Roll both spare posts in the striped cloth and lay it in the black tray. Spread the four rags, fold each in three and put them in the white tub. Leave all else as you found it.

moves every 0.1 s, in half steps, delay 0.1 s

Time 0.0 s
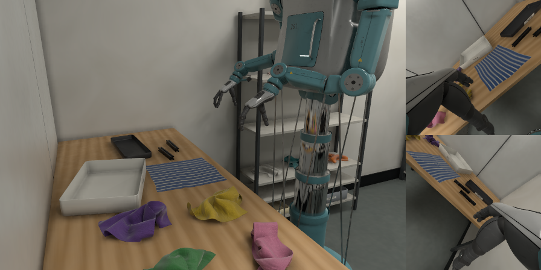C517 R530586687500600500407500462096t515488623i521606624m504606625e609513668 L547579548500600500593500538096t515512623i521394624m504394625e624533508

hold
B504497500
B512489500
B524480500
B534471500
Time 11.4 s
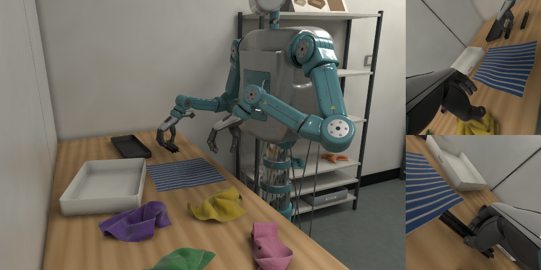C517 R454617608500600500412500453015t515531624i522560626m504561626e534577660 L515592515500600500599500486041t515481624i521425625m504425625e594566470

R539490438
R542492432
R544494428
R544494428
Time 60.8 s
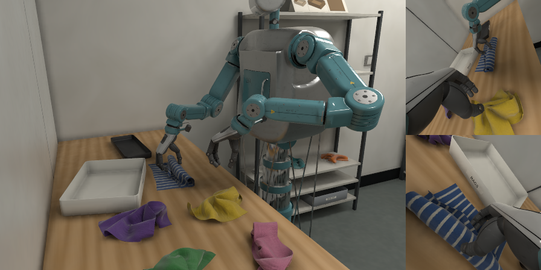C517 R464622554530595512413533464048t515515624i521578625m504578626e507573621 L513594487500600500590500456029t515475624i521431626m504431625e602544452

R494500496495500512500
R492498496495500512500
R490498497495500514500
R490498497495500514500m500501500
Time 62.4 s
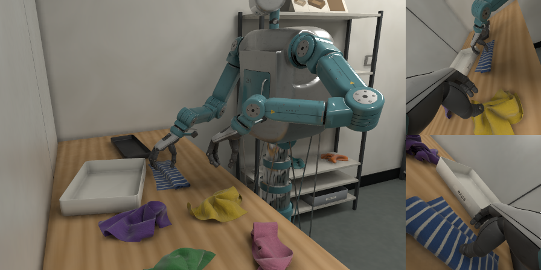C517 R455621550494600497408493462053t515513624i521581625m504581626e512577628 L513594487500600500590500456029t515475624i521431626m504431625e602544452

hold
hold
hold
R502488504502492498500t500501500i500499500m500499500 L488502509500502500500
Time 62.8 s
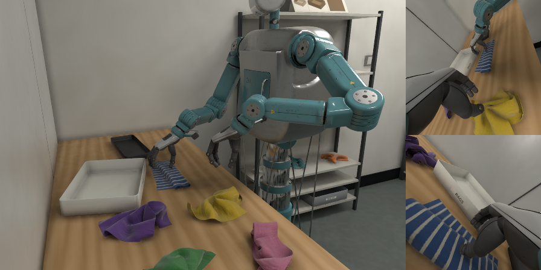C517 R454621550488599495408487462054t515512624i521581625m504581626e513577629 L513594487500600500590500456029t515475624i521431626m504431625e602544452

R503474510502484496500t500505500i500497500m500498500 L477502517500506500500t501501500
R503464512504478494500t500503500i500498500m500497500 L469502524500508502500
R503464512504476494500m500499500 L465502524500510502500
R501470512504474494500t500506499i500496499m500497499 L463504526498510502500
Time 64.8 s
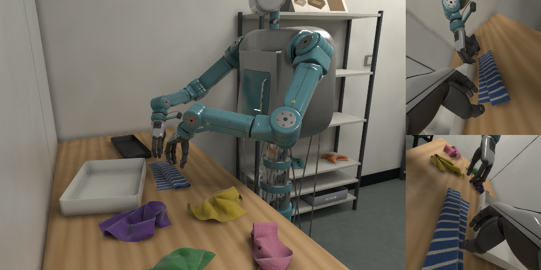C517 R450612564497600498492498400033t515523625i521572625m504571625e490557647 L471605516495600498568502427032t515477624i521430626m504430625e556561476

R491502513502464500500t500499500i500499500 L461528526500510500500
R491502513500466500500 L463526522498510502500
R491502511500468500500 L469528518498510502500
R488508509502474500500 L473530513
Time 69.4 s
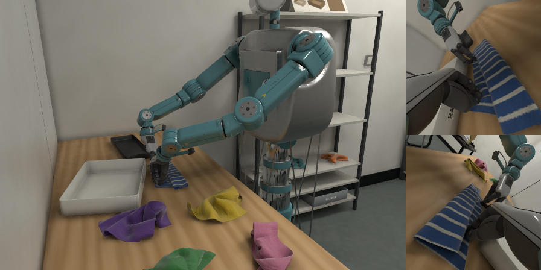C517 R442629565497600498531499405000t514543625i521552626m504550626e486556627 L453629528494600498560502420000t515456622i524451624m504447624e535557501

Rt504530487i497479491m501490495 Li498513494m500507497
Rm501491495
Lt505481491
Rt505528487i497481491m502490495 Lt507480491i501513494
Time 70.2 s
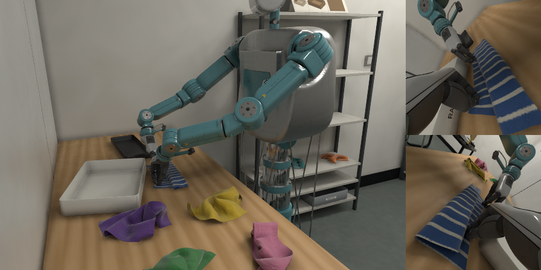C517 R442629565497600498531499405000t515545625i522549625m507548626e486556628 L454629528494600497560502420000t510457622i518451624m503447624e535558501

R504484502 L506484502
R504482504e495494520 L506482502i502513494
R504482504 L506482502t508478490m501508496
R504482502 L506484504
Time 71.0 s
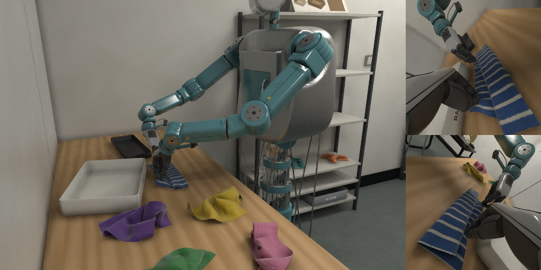C517 R444622566497600498531499405000t515545625i522550625m507548625e486555635 L456623529494600497560502420000t510456622i519453623m503447625e539560495

Rt501497499i500502501m496504501
hold
Rt502499499
Rt502502498i500498499m500500499
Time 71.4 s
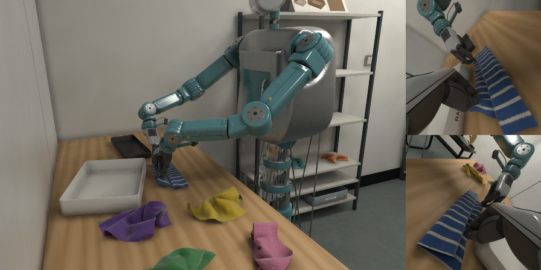C517 R445621566497600498531499405000t515542624i522552626m504551626e486555636 L457621529494600497560502420000t510456622i519453623m503447625e540560495

Rt502503498i500497499m500499499
Rt502507498i500495498m500498499
R500500502t502504499i500498499m500499500
R498500504500498498500t501495501i500505501m500507501
R496500506502494498500t501483501i501516501m500519502
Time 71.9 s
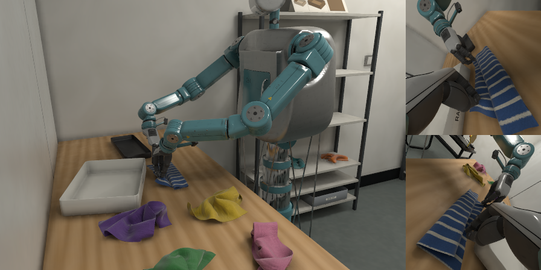C517 R445621566497600498531499405000t515543623i523551626m503550625e486555636 L457621529494600497560502420000t510456622i519453623m503447625e540560495

R494500506502494498500t501479500i500518500m500520500
R494500506500494498500t500481500i499514499m501513499
R492502508500492498500i499511499m501508499
R490502509502492498500
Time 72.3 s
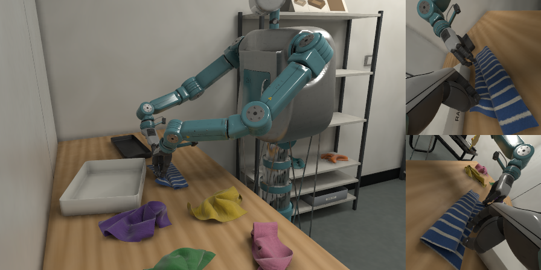C517 R444621568498600499535499406029t516525624i523568626m504569626e485554634 L457621529494600497560502420000t510456622i519453623m503447625e540560495

R490502509502492498500i499504500m500503500
R491502511502492498500t499500501i499500500
R491504511500492498500
R488504509
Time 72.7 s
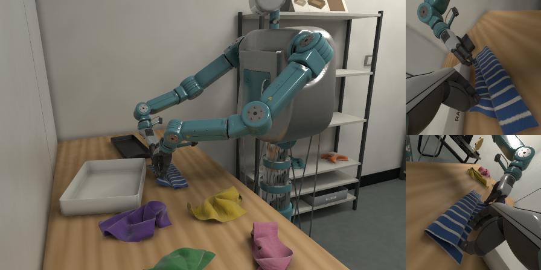C517 R442622570500600499540499409039t516519624i521574626m504573626e483552630 L457621529494600497560502420000t510456622i519453623m503447625e540560495

R488510507500498500500t500501500
R490514507
R490516507
R492516506
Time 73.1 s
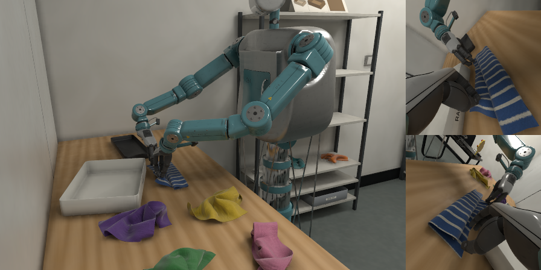C517 R440623571501600499543499410038t515520625i521573626m504574626e482551626 L457621529494600497560502420000t510456622i519453623m503447625e540560495

R496514504
R500514500
R500512500
R500512500
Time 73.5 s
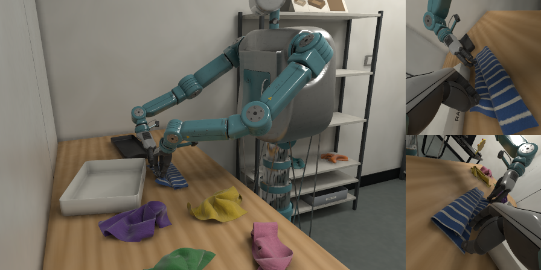C517 R439627572501600499543499410038t515521625i521573626m504574626e482550622 L457621529494600497560502420000t510456622i519453623m503447625e540560495

R498512500
R498512500
hold
hold
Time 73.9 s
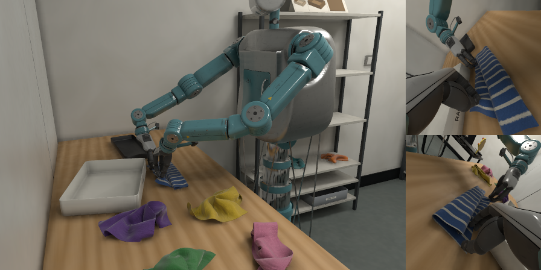C517 R439629572500600499542499409038t516521625i521573626m504574626e482549617 L457621529494600497560502420000t510456622i519453623m503447625e540560495

hold
Rt499501500i500499500m500499500
R502506500t499505499i500496499m500498499
Rt500509499i500494499m500496499
Rt500509498i500494499
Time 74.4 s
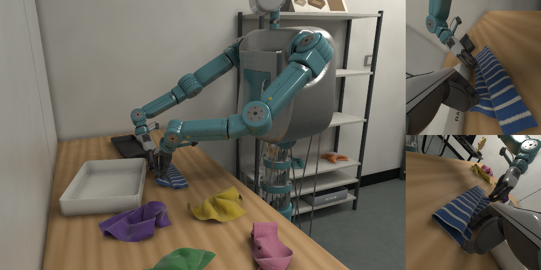C517 R438629572500600500542500409037t516521624i521573626m504573626e482548616 L457621529494600497560502420000t510456622i519453623m503447625e540560495

R504504500
Rt500507499i500496500m500497500
Rt500504500
Rt500501500
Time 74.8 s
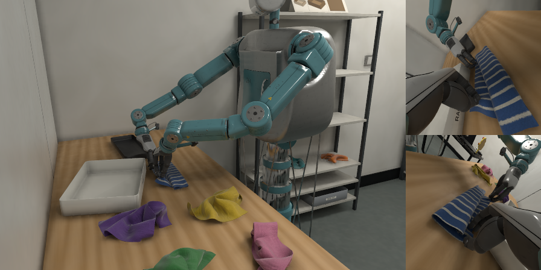C517 R439629572500600499543499410023t516530623i521566624m504569625e482549617 L457621529494600497560502420000t510456622i519453623m503447625e540560495

Rt500501500i500498500m500498500
R502504502m500498500
Rt500502500i500497500m500498500
R502504500t500505499i500496499m500497499
Rt500505499i500496499m500497499
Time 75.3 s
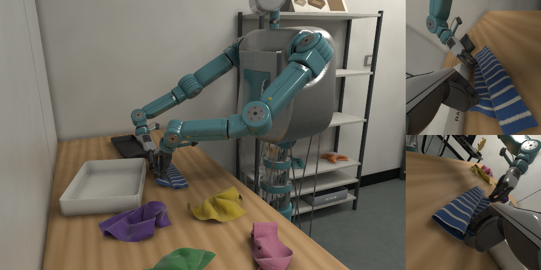C517 R439629572500600499543499410016t516533623i521563625m504566625e482549617 L457621529494600497560502420000t510456622i519453623m503447625e540560495

Rt500508498i500494498m500496499
R500502502
Rt501511496i499491497m500495499
R500500500t501509497
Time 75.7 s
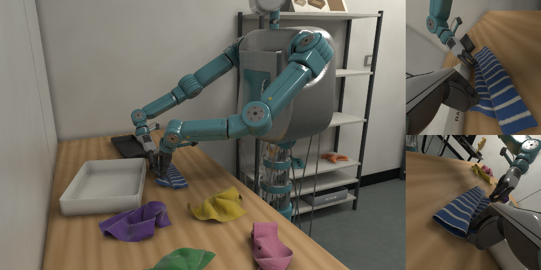C517 R439629572500600499543499410004t516540621i521558623m504562624e482549617 L457621529494600497560502420000t510456622i519453623m503447625e540560495

hold
Rt501509497i500492497m500497499
R500500498t501510496i500491497m500497499
R502500498t502512495i500488496m500496499
Rm500496499
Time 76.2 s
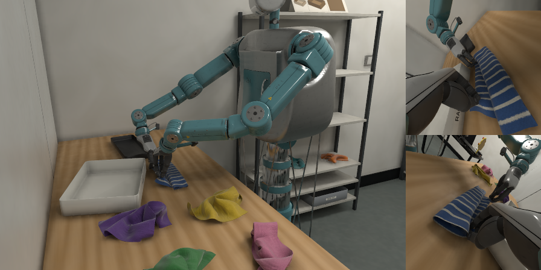C517 R439629572500600499543499409000t516544620i521557623m504557623e482549617 L457621529494600497560502420000t510456622i519453623m503447625e540560495

Rt502511496
Rt501511496i499490497m500498500
R500502500t502513495i498488496m500498500
Ri498487496
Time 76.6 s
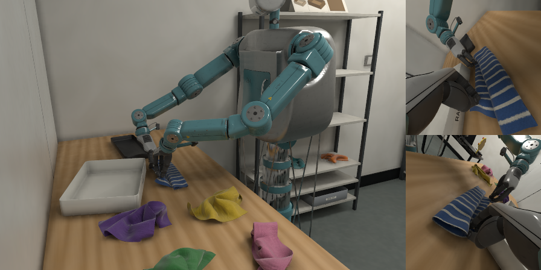C517 R439629571500600499543499410000t516544621i522557624m504554622e483550618 L457621529494600497560502420000t510456622i519453623m503447625e540560495

Rt502513495m500497500
hold
Rt503517493i500485494m501496499
R500504498
Rt503518492i499484493
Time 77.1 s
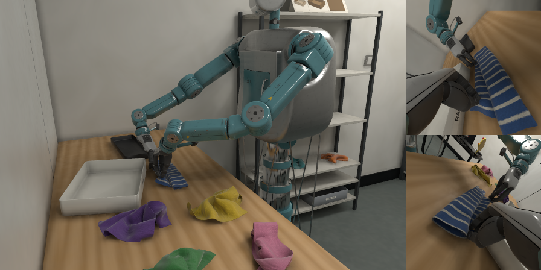C517 R439629571500600499543499410000t515543622i520556625m504553623e483549617 L457621529494600497560502420000t510456622i519453623m503447625e540560495

R502504500m500496498
hold
hold
R502496500 L500500500
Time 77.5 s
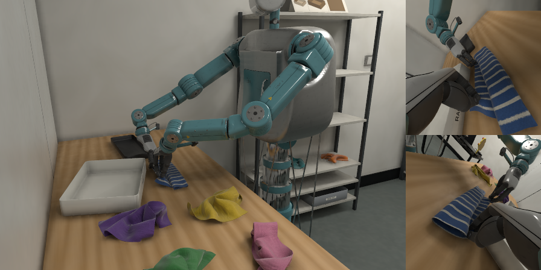C517 R439629571500600499543499410000t514544622i519556625m504552623e483549617 L457621529494600497560502420000t510456622i519453623m503447625e540560495

R504490500 L500498500
R504484500 L502496502
R506482500 L504494502
R508480502 L506494502
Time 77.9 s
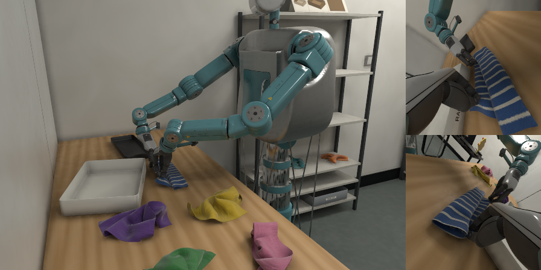C517 R440627571500600499543499410000t514544622i519556625m504552623e483551622 L457621529494600497560502420000t510456622i519453623m503447625e540560494

R508480502 L506494502
R508480504 L506492504
R508480504 L506492504
R508480504 L508488504
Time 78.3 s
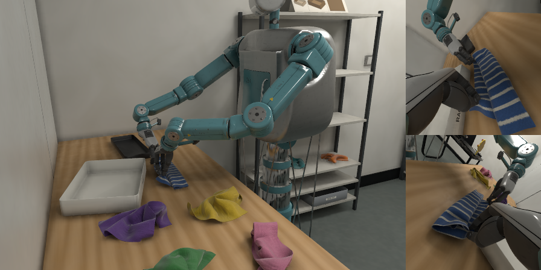C517 R441624571500600499543499410000t514544622i519556625m504552623e483552629 L458620529494600497560502420000t510456622i519453623m503447625e541560493

R508482504 L510486503
R510482503 L512484505
R510482505 L512484505
R510484505e499494526 L512482505
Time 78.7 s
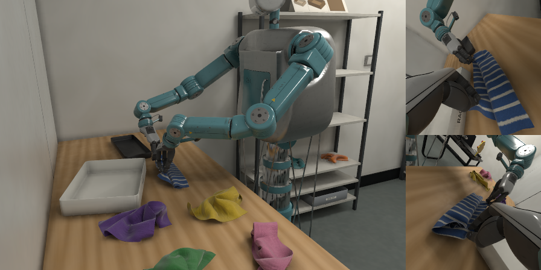C517 R443620572500600499543499410000t514544622i519556625m504552623e484553634 L460617530494600497560502420000t510456622i519453623m503447625e543561491

R510484505498502502500 L512482505500500502500
R510484503496504506500 L512484505498502504500
R512486505497506510500 L514486505496504506500
R514486507495506512500 L512488505496504506500e513502483
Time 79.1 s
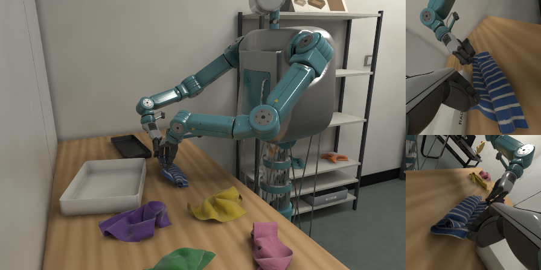C517 R446616573498600498541499409000t514544622i519556625m504552623e484553641 L462613531492600497560502420000t510456622i519453623m503447625e545562489

R514486505495506510500 L512488505496504506500e511500483
R512488505495506510500 L510488503498504506500
R510490503495504510500 L510490505498504506500
R512492505494504508500 L510492503498502506500
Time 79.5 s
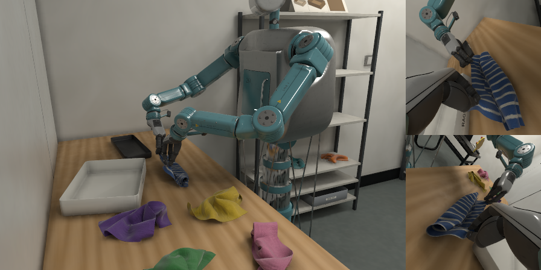C517 R448613574490599495537499407000t514544622i519556625m504552623e487553650 L465610532488599495557503418000t510456622i519453623m503447625e548562486

R510492505496504506500 L508492504498502504500
L506494502498502502500
L502498502
hold
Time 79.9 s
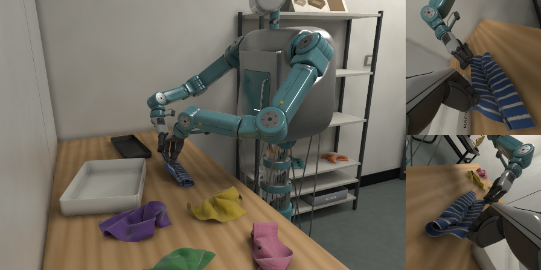C517 R450611575485599493535499406000t514544622i519556625m504552623e489554654 L467609533484599494556504417000t510456622i519453623m503447625e550563484

hold
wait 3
R504496500 L502496500
R506494502 L506494502
R506492504 L508492504
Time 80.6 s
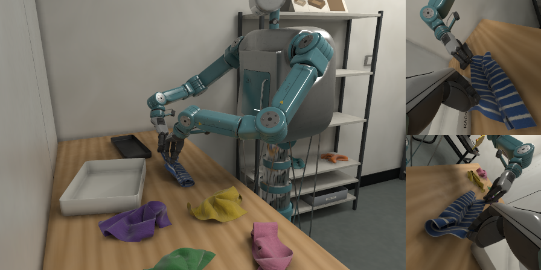C517 R450611575485599493535499406000t514544622i519556625m504552623e489554654 L467609533484599493556503417000t510456622i519453623m503447625e550563484

R508490504 L508492504
R508490504 L508492504
R508490506 L510490503
R510488503 L510490503
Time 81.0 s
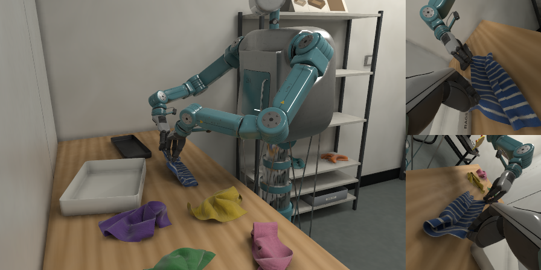C517 R452609575485599493535499406000t514544622i519556625m504552623e490553656 L468607534484599493556503417000t510456622i519453623m503447625e551563484

R510488503 L510490503
R510488505500502502500 L512490505
R510488505 L512488505500500502500
R512488505498502502500 L512488505498502504500
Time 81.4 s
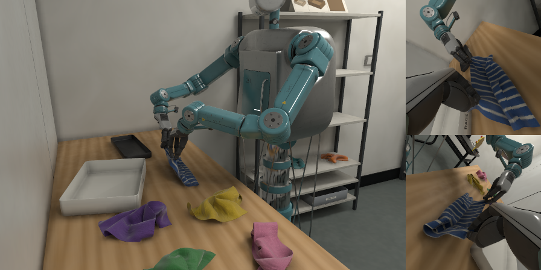C517 R454607576484599493535499406000t514544622i519556625m504552623e490552659 L471605535484599494556503417000t510456622i519453623m503447625e552563483

R512490505496502504500 L510490503498502504500
R512490505496502504500 L510490505498502504500
R510490503498502504500 L510490505498502504500
R508490504498502504500 L510492505496502504500
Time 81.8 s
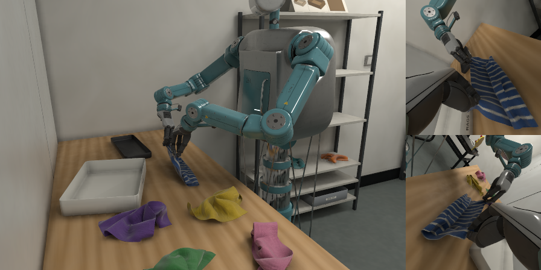C517 R456605577482598492533498406000t514544622i519556625m504552623e492552663 L473603535482598493555504416000t510456622i519453623m503447625e554564481

R510492503498502504500 L510494503498502504500
R510494503 L510494503498502502500
R506494504498502502500 L508494502498502502500
R504496502 L504496502
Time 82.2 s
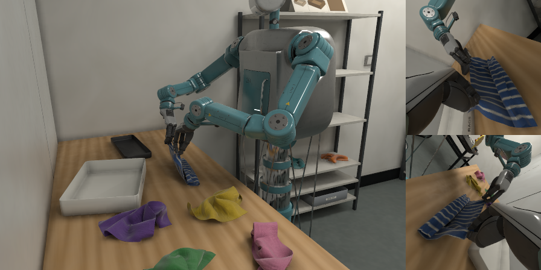C517 R458603578479597491532498405000t514544622i519556625m504552623e493551665 L475601536479597491553504415000t510456622i519453623m503447625e555564480

hold
hold
hold
hold
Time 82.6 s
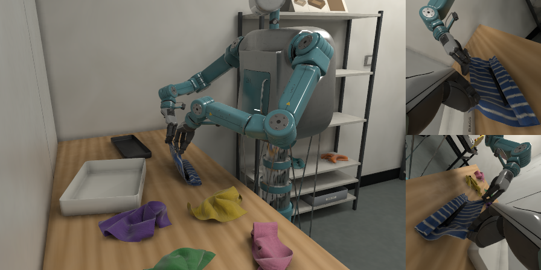C517 R458602578478597490531498405000t514544622i519556625m504552623e494551666 L475601536478597491553504415000t510456622i519453623m503447625e555564480

hold
R494504498 L492504498
R488510495502498498500 L486510495502498498500
R482514493504498496500 L482514491502498496500
R480516491504498496500 L480516491502498496500
R480516491502498496500 L478518491504498496500
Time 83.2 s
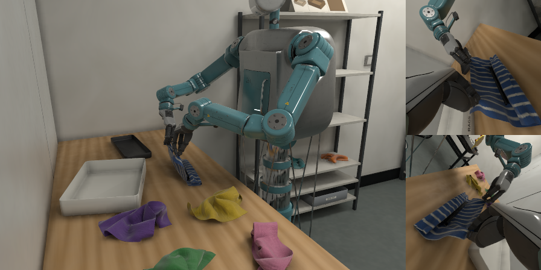C517 R456604578480598491532498405000t514544622i519556625m504552623e493551664 L473602536479597491554504416000t510456622i519453623m503447625e554564481

R482518493502498494500 L476520491504498494500t508481492
R480520491504498494500 L475522489504498494500
R480522491504498494500 L475524489502498494500
R480524491504498494500 L475526489502496494500t508481491
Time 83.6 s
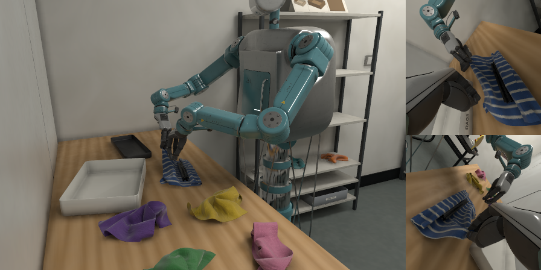C517 R452608576484598493534499406000t514544622i519556625m504552623e490553658 L468606534484598493555504416000t510455622i519453623m503448625e551563483

R480526491504498494500 L473526489504496494500
R478528491504500492500 L473528489504496494500
R478528491503500490500 L475530489504496494500t507487495i501508497m501506497
R480528491503500490500 L477530489502496494500t505496499i502502500m501502499
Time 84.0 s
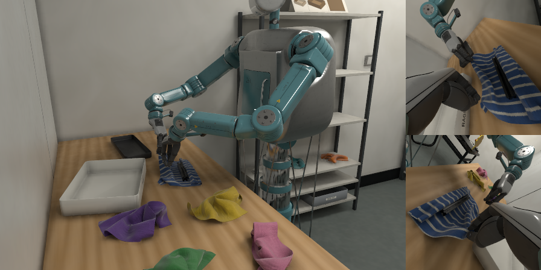C517 R448613574489599495535499406000t514544622i519556625m504552623e488554650 L463612532489599495557503418000t510454622i519453623m503447625e546562487

R480528491504500492500 L477528489502496496500t504504501i503497501m501500500
R484528493504500494500 L480528493502496496500m500500501
R486526495504500496500 L482528495502496496500i501498501m499500500
R490522497 L486526495
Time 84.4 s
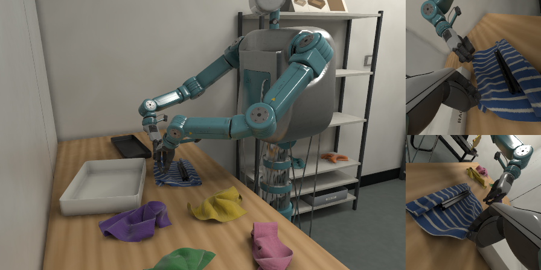C517 R445619573496600497535499406000t514544622i519556625m504552623e486555641 L459618530492600497559502419000t512457623i522451624m504447625e542560491

R492520496 L488522495m500501499
R492518496 L490522495t502491496i499507497m501504498
R494516496 L492520496t503482492i498513494m501507497
R494514498 L494518496t504478490i498515492m501507496
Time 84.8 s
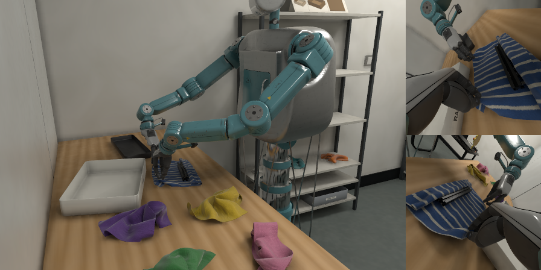C517 R442624572497600498535500406000t514544622i519556625m504552623e485555635 L456623529494600497560502420000t513458623i522450625m504448625e539559495

R496514500 L494514498t503487495i498508496m500504498
R496512500 L496514498t504482492i499513494m501506497
R498512500 L498512500
R500512500 L498512500t506482492
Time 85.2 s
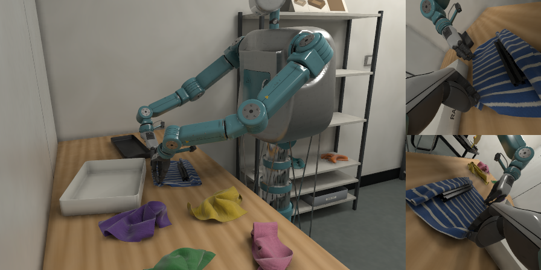C517 R441627572497600498535500406000t514544622i519556625m504552623e485555632 L455627528494600497560502420000t511454621i519450624m504448625e537559498

R502512500 L498512498
R500508502t503512496i501488496m500498500 L500508498t507487495i503511495m500505497
Rt502500500i502497499m500504501 L502504498t505499501i503501499m500500499
R498500502t501492502i501503500m500507502 L504502496t504510503i502492501m500494500
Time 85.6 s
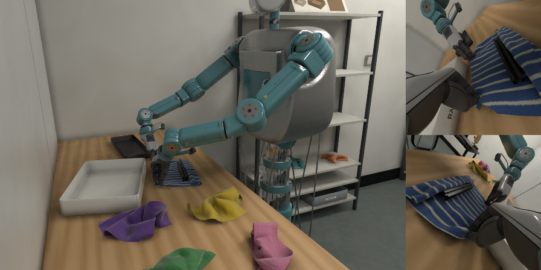C517 R441629572497600498535500406000t514544622i519556625m504552623e486555631 L454629528493600497560502420000t511455621i518450625m505448625e536558500

Rt500490502i501503500 L504502496t503508503i501492501m500496500
R498500504t500487503i500507501m500507502 L504502498t503512502i501488500m500493500
R498500504t500493502i500504501m500504501 L504502498t501505501i502491501m500497501
R498500504t500493500i500506500m500505500 L504502496t501509500i501488500m500494500
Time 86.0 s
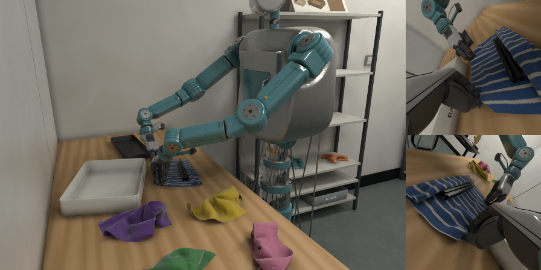C517 R441629572497600498535500406010t515535624i521559625m504559625e485555631 L455629527493600497560502420004t514462624i521444625m504443625e537559499

R498502504t501497500i500502500m500502500 Lt501506500i500497500m500497500
Rt501492500i500505500m500505500 L502502496t501511500i500495500m500494500
R498502502t501495500i500502500m500502500 L504502496i500499500m500497500
Rt500490500i500507500m500506500 Lt500511500i500496500m500495500
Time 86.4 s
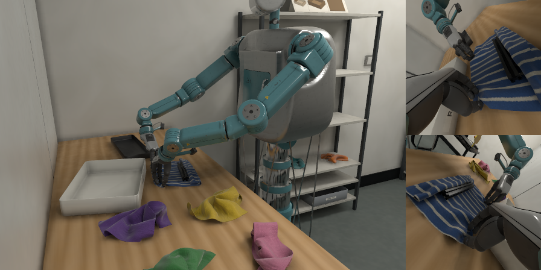C517 R441629573497600498535500406020t515529624i521564625m504564625e485555631 L455629527494600497560502420018t515469624i521435625m504437625e537559498

R500502504t500494500i500504500m500502500 L502502498t500509500m500496500
Rt500490499i500509500m500506500 L502502498t500509500i499494500m500495500
R498502504i500507500 L502502496t500507501i499495501
Ri500507500 L502502498i499495501
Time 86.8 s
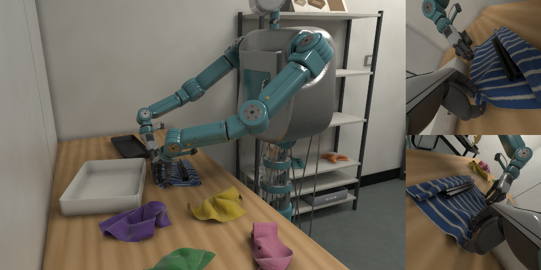C517 R441629573497600498535500406033t515521624i521570625m504569625e485555632 L456629526494600497560501420032t515478624i521431625m504432625e538559498

R500498500t500501501 L502500498t500503501
R502484500t500505501i500499500m500498500 L502486500t500495500i500502500m500502500
R504468502t500511499i500493499m500496499 L504470500t501489498i500506498m500504499
R506458502t501516497i500489498m500494498 L506458504t501485497i500509498m500505499
